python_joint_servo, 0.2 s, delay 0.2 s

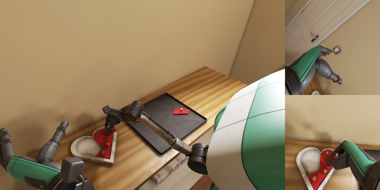R joints 19 12 2 114 -2 -84 58, 561 -289 102, 33 28 -90, 65 -76 1, 2, tips 15 34 125, 16 58 126, 7 44 65, -10 41 58, -22 41 53. L joints 44 28 -30 137 1 -67 128, 518 43 439, 61 -79 3, -79 -61 -4, 96, tips 15 12 123, 21 -106 124, 4 -106 125, -13 -107 122, -28 -104 102. Torso joints 239. Base. Camera 211 227 748, 27 -76 -60, -94 -35 3
right.servo_j([0.333, 0.216, 0.035, 1.991, -0.034, -1.465, 1.005])
right.gripper.move(0.002)
right.move_thumb(0.015, 0.034, 0.125)
right.move_index(0.016, 0.058, 0.126)
right.move_middle(0.007, 0.044, 0.065)
right.move_ring(-0.010, 0.041, 0.058)
right.move_little(-0.022, 0.041, 0.053)
left.servo_j([0.769, 0.492, -0.527, 2.384, 0.017, -1.165, 2.230])
left.gripper.move(0.096)
left.move_thumb(0.015, 0.012, 0.123)
left.move_index(0.021, -0.106, 0.124)
left.move_middle(0.004, -0.106, 0.125)
left.move_ring(-0.013, -0.107, 0.122)
left.move_little(-0.028, -0.104, 0.102)
torso.move(0.239)
base.move(0.000, 0.000, 0.000)

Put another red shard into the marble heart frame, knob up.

right.servo_j([0.419, 0.220, -0.158, 1.852, -0.019, -1.380, 1.062])
right.gripper.move(0.000)
right.move_thumb(0.015, 0.043, 0.122)
right.move_index(0.017, 0.050, 0.124)
right.move_middle(0.006, 0.044, 0.064)
right.move_ring(-0.011, 0.042, 0.058)
right.move_little(-0.021, 0.041, 0.053)
left.servo_j([0.769, 0.493, -0.526, 2.384, 0.018, -1.164, 2.229])
